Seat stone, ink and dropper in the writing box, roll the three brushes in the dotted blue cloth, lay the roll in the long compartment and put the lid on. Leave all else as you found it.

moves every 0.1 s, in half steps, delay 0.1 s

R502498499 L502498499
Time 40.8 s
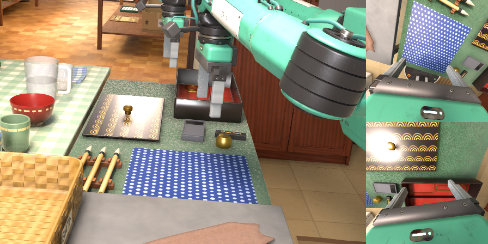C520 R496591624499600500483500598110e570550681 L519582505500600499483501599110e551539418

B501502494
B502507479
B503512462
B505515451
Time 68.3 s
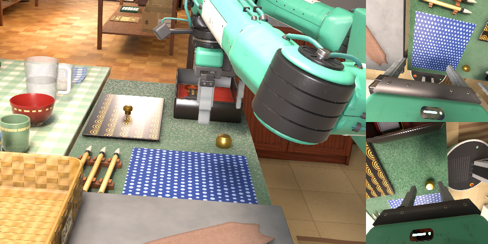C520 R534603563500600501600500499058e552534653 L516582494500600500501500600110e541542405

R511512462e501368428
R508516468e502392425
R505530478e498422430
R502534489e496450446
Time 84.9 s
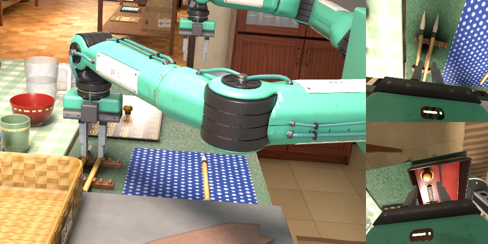C520 R515599668500600500600500500050e607553686 L462613503501600500600499496024e526560433

hold
hold
L513512509
L523528516
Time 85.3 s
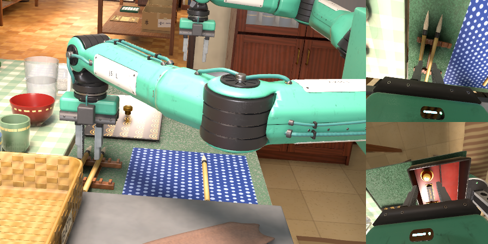C520 R515599668500600500600500500050e608553686 L461614503500600500600500496024e526560434

L519536511
L508532502
L502518499
hold
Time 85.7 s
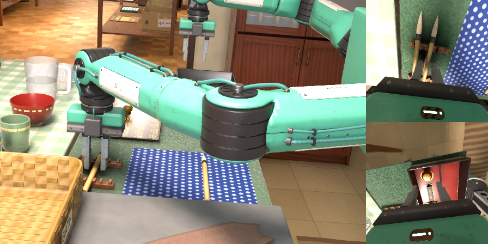C520 R515599668500600500600500500050e608553686 L464622505500600500600500496024e526565434

hold
hold
L503498498500500500476
hold
hold
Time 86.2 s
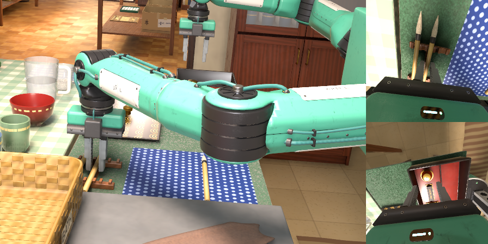C520 R515599668500600500600500500050e608553686 L464622505500600500600500496010e526565434

hold
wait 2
L502482499
L502454499
L527446502
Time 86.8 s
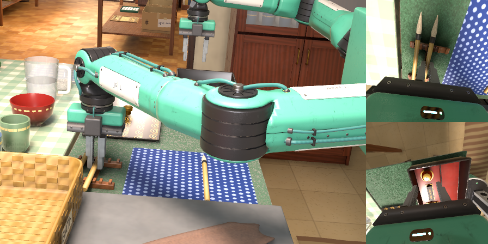C520 R515599668500600500600500500050e608553686 L464619505500600500600500496010e526564434

L570462505e511480465
L599482505500498500500e517488453
L609492506
L612498508
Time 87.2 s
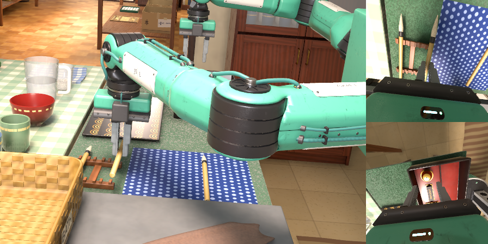C520 R516599668500600500600500500050e607553686 L482612506499600500600501497010e529560424

L612500508501498497500
L612500508e514502470
L612498508e510496479
L612498508
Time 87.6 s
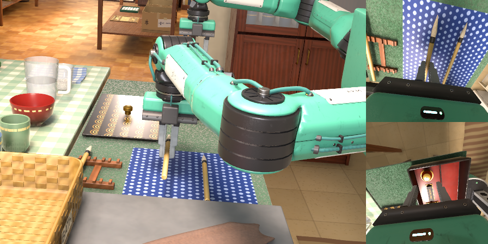C520 R515599668500600500600500500050e607553686 L504612508499600500600501498010e531561419

L611500509501498497500
L595518508
L565546505
L537558502
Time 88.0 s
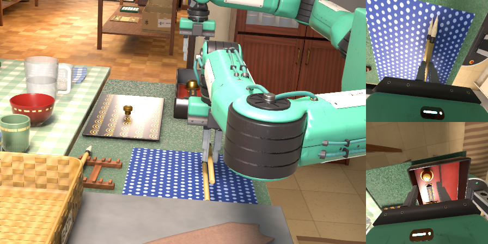C520 R516599668500600500600500500050e607553686 L525615509500600500600500499010e533562416

L516548499500498500500
L506528498
hold
L502500499
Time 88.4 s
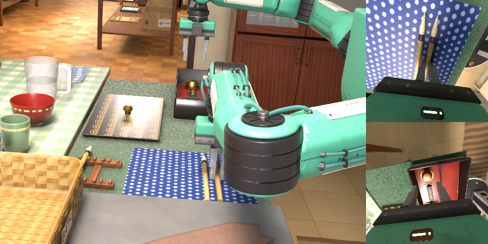C520 R515599668500600500600500500050e607553686 L528624509500600500600500500010e533568416

hold
hold
hold
L502498499500500500510
L502498499500500500507
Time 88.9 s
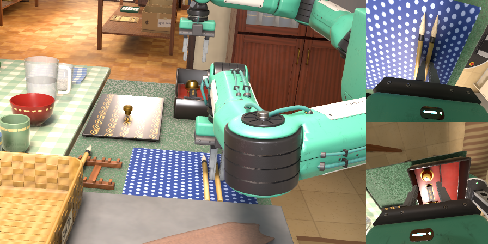C520 R515599668500600500600500500050e607553686 L528624509500600500600500500010e533568416

hold
hold
hold
hold
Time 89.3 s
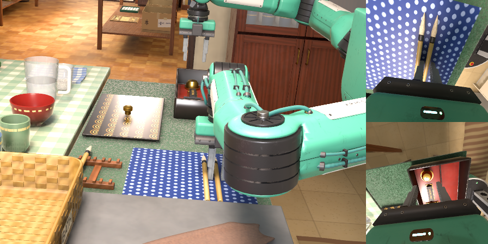C520 R515599668500600500600500500050e607553686 L528624509500600500600500500017e533568416

L502486499
L502462499
L489444498500502500507e498466497
Re497496499 L466438496e497460499
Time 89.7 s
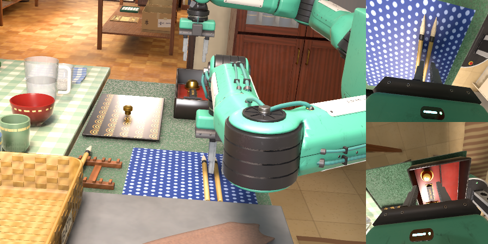C520 R516599668500600500600500500050e607554686 L527617509500600500600500499024e533564416

L441450493
L420478490
L407496489501502502500
L401498487501502502500
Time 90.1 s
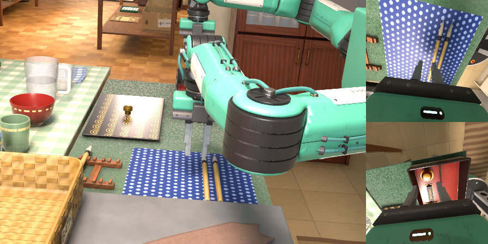C520 R515599668500600500600500500050e607553686 L513611508500600500600500499024e533560417

L403498486
L404500488e487496525
L403500489501502502500e485494531
L403498489e485496536
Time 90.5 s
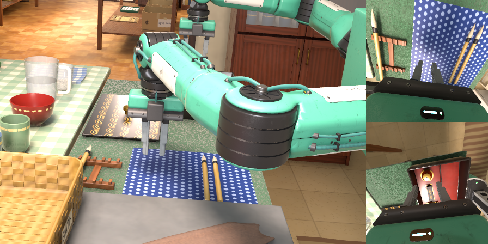C520 R515599668500600500600500500050e607553686 L488611506501600500600499498024e530560422

L403498489499502503500
L401498487
L404500488
L404502488
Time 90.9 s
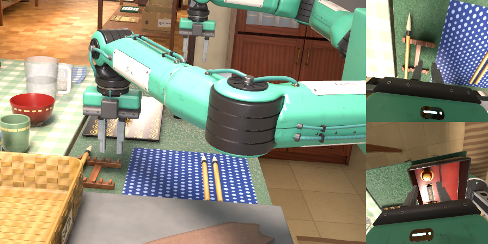C520 R515599668500600500600500500050e607553686 L469611504501600500600499497024e527560429

L420508490499502503500
L445516493
L471516495e492504529
Le496496512
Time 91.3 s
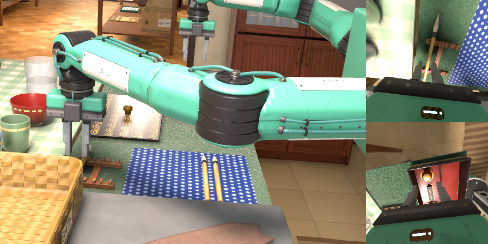C520 R515599668500600500600500500050e608553686 L453614503501600500600499496024e524561441

hold
hold
L501498497500500500500
hold
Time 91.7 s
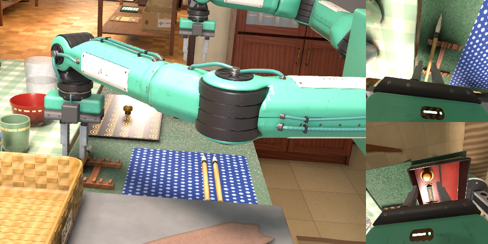C520 R515599668500600500600500500050e608553686 L453614503500600500600500496024e524560441

hold
L514514510
L523528516
L516534511
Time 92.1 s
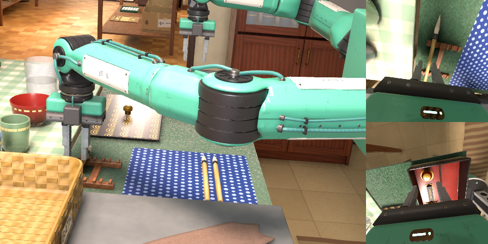C520 R515599668500600500600500500050e607553686 L455617505500600500600500496024e524562441

L507530503
L503520498
hold
hold
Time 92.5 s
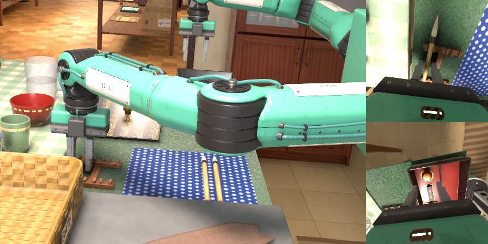C520 R515599668500600500600500500050e607553686 L456622505500600500600500496024e524564441

hold
hold
L502498499500502500476
hold
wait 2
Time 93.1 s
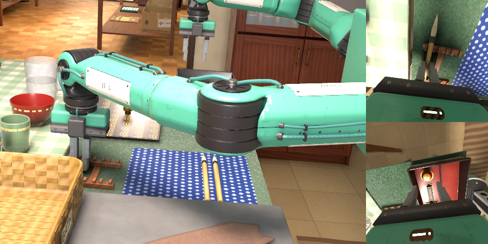C520 R515599668500600500600500500050e607553686 L456622505500600500600500495010e524564441

L502496499
hold
L502492499
L502474499
L509454499
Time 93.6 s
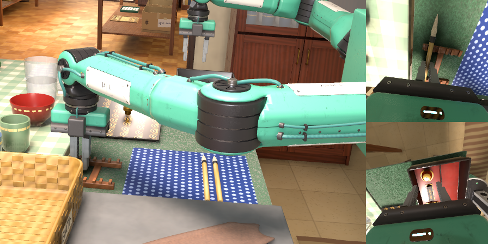C520 R515599668500600500600500500050e607553686 L456621505500600500600500495010e524564441

L540454500500498500500
L575468502e511486455
L593482504e516490447
L601494506502498499500
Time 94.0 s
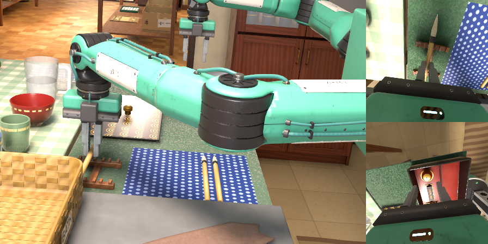C520 R515599668500600500600500500050e607553686 L467612506499600500600501496010e526560431

L604500507
L601500506
L601498506e514504467
L604500507501498497500e512496471
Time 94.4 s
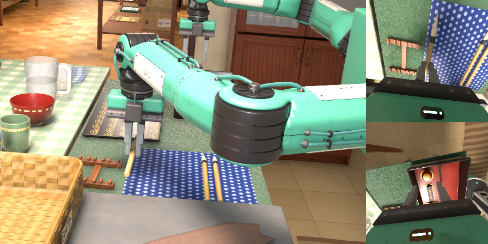C520 R515599668500600500600500500050e607553686 L488612507499600500600501497010e530561421

L604500507e513498475
L604500507
L603498505
L601500506499498498500
